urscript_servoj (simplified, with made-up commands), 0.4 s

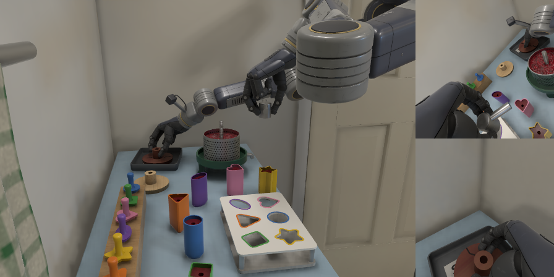R joints 11 52 -51 37 4 -40 93, 749 -159 39, 38 36 -85, 71 -71 2, 37, tips 15 19 124, 24 70 125, 6 73 126, -10 43 57, -22 41 51. L joints 34 80 -82 127 49 -102 85, 402 89 251, 0 0 -100, -100 -3 0, 21, tips 15 -26 124, 24 -62 125, 6 -62 125, -10 -43 56, -22 -42 51. Torso joints 608. Base. Camera 403 869 444, 16 -93 -32, -99 -16 -2
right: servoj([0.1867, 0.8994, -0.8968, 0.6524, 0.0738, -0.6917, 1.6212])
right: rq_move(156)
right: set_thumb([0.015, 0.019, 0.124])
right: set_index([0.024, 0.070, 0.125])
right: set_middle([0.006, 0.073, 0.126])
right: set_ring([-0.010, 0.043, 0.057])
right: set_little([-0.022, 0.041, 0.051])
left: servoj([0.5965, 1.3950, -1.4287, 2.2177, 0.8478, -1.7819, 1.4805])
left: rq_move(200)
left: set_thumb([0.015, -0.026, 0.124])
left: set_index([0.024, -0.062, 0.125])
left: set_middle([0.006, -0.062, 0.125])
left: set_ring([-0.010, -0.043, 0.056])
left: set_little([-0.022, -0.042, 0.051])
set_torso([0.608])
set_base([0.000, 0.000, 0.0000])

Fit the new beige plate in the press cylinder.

right: servoj([0.3172, 0.8200, -0.9254, 1.0038, 0.0600, -0.8750, 1.6230])
right: rq_move(16)
right: set_thumb([0.015, -0.006, 0.124])
right: set_index([0.024, 0.099, 0.125])
right: set_middle([0.006, 0.100, 0.125])
right: set_ring([-0.010, 0.041, 0.063])
right: set_little([-0.022, 0.040, 0.057])
left: servoj([0.5981, 1.3949, -1.4285, 2.2181, 0.8479, -1.7811, 1.4794])
left: rq_move(239)
left: set_thumb([0.017, -0.038, 0.121])
left: set_index([0.023, -0.055, 0.123])
left: set_middle([0.006, -0.057, 0.123])
set_base([0.000, 0.000, -0.0002])
